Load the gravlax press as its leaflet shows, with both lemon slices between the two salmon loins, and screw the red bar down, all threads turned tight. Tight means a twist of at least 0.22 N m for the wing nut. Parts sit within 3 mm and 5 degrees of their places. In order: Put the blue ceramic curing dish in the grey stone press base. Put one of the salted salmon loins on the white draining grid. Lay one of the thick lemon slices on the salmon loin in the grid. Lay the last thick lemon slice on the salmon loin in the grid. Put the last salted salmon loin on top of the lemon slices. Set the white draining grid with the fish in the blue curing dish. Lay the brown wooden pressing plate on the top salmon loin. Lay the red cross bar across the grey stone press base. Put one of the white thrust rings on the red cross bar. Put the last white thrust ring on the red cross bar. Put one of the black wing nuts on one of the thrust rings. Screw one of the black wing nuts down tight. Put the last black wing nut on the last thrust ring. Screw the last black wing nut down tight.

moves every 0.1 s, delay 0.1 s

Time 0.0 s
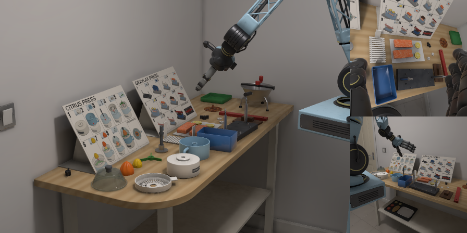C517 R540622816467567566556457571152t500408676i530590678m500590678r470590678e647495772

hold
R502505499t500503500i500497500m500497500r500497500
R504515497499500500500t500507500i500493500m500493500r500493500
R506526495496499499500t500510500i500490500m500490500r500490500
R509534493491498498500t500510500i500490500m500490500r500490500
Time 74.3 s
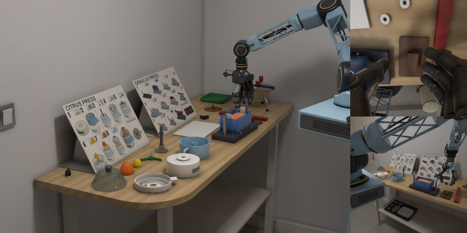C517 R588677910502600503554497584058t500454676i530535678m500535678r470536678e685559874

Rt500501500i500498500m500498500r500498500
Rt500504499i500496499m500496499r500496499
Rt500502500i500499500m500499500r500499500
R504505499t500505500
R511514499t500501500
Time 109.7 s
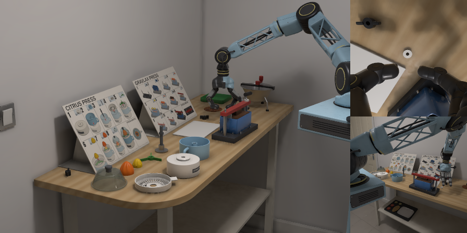C517 R563687908500600500600500499032t500471658i530624657m500526660r470625657e662566875

hold
hold
hold
hold
R500508501
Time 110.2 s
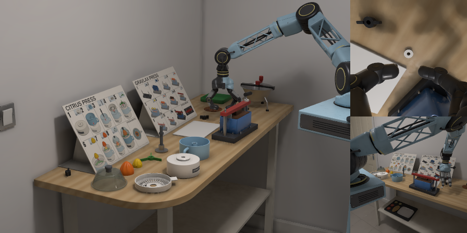C517 R563687907500600500600500499032t500471658i530624657m500527660r470625657e661567875

R500518501
R500528501500500499500
R501532500
R501528500
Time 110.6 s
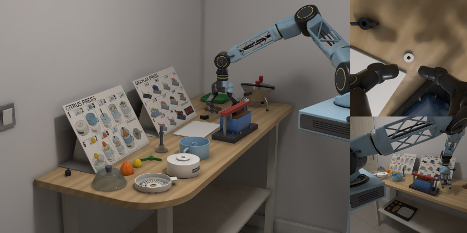C517 R563694908500600500600500500032t500471658i530624657m500527660r470625657e660571877

R501521501
R501514500
R500509500
R500504500
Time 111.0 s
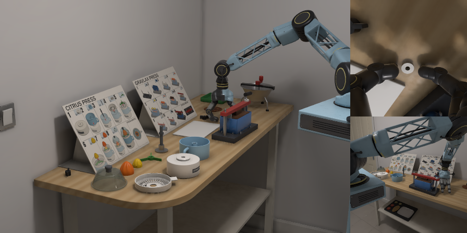C517 R563703908501600500600499500032t500471658i530624657m500527660r470625657e658576878

R500501500
hold
hold
R500500499t500504500m500496499
Rt500505500m500495499
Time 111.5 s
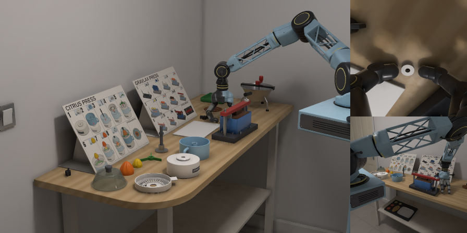C517 R563705908501600500600499500032t500471658i530624657m500527660r470625657e658577878

Rm500495500
Rt500503500m500495500
Rt500503500m500495500
Rm500495500
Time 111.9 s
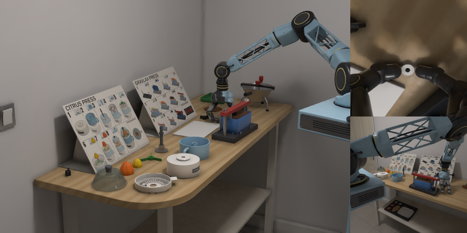C517 R563705908500600500600500500023t500475658i530624657m500522660r470625657e658577878

Rt500503500m500495500
Rt500501500m500499500
Rt500500499i500499501m500498499r500498502
Ri500496503r500494505
R500499500t500502499i500495504m500496498r500493506
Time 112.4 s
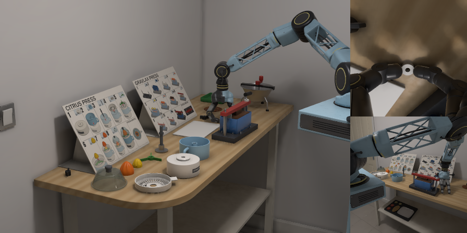C517 R563705908500600500600500500017t500477658i530624657m500518660r470624657e658577878

R500495499i500495504m500497499r500492506
R500491499i500493506r500492506
R499489500i500493506m500498500r500493505
R497487500i500495503
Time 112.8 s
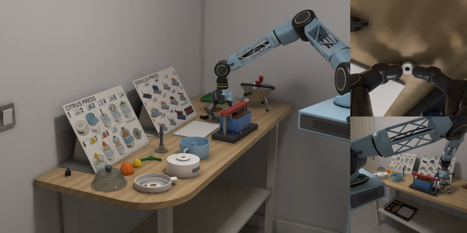C517 R563702907500600500600500500015t500478657i530617663m500516659r470614665e658575878

R492479498i500501499m500497499
R487470495t500502500
R480462489r500499501
R475459484t500503499
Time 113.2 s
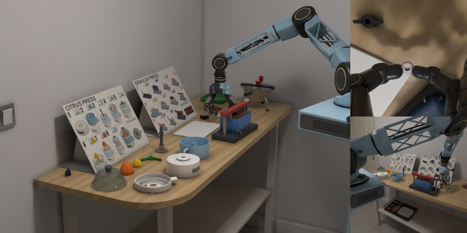C517 R559692906500600500600500499014t500478658i530613667m500516660r470611667e657571876

R472460479500499500500m500497499
R472463474
R472466470
R474467467
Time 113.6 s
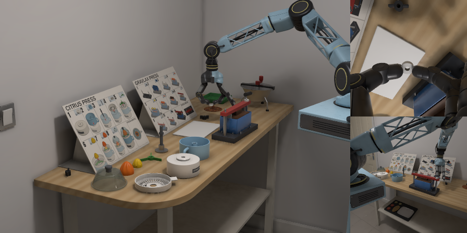C517 R548677898500600500600500500014t500478658i530613667m500516660r470611668e651563871

R477468464499499500500
R481470461
R487472458
R493474455500499499500
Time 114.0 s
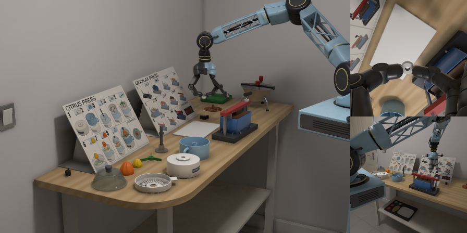C517 R537662881500600500600500501014t500478658i530613667m500516660r470611668e645555865

R501477453
R508481452
R517488453
R523495454
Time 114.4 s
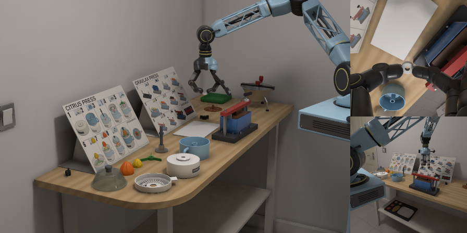C517 R538653863501600501600499502014t500478658i530613667m500516660r470611668e645544858

R528504457
R531511459
R534517464
R533520469
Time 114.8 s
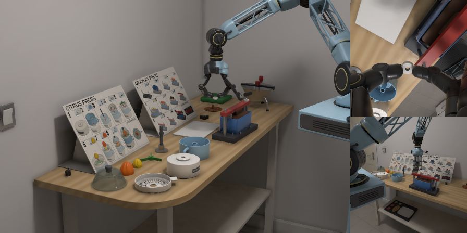C517 R550655841500600501600500502014t500478658i530613667m500516660r470611668e652534853

R526518477
R518512485
R510507493
R504502498
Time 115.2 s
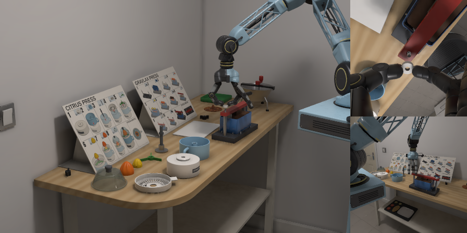C517 R560661832500600500600500502014t500478658i530613667m500516660r470611668e656530850

R500500500
hold
R500500501
R499500507
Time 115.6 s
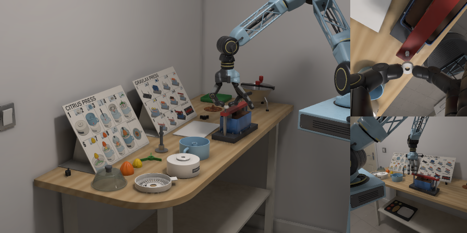C517 R561662832500600500600500502014t500478658i530613667m500516660r470611668e656530850

R498501513
R499503512
R499504508
R499504503
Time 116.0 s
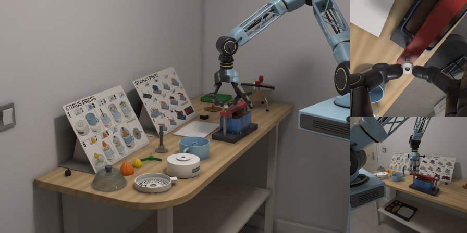C517 R560662836501600500600499502014t500478658i530613667m500516660r470611668e656532852

R500505501
R500507500
R500507500
R500508500
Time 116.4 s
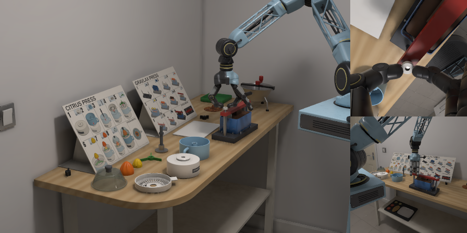C517 R560665837500600500600500502014t500478658i530613667m500516660r470611668e656533853

R500508500e498506505
R500505500
hold
hold
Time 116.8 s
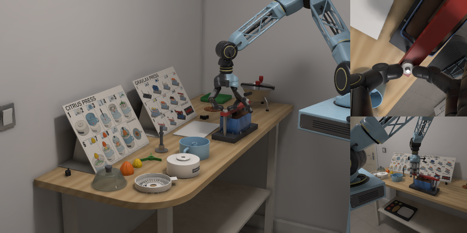C517 R560668837501600500600499502014t500478658i530613667m500516660r470611668e655535855

Rt500501499i500503498
Rt500501500i500501499m500499500
Rt500499500i500501500m500501500
Ri500499501
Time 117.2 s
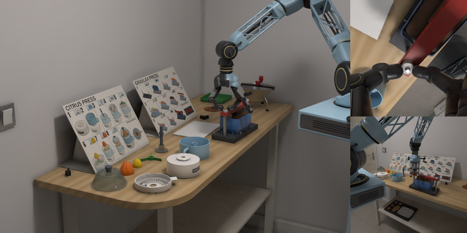C517 R560668837500600500600500502014t500478658i530614666m500516660r470611668e655535855

Rt500498500m500502500
Rt500496500i500503497m500505500r500506496
Rt500494500i500507494m500508500r500510493
Ri500509492m500507500r500510492
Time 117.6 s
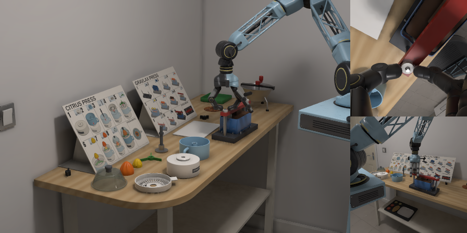C517 R560668837500600500600500502020t500476658i530615665m500519660r470614666e655535855

Rt500497500i500508494m500505500r500508493
Ri500505496
hold
Ri500501499r500502498
